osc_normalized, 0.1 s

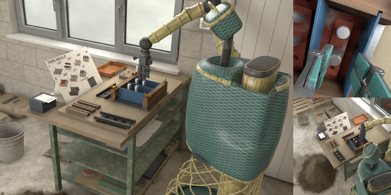R 681 -191 892, 0 0 -100, 20 -98 0, 44. Base. Camera -481 1338 1654, 54 -72 -43, -79 -61 5

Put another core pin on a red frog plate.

[0.093, -0.111, 0.017, 0.000, 0.000, 0.000, 0.21, 0.000, 0.000, 0.000]
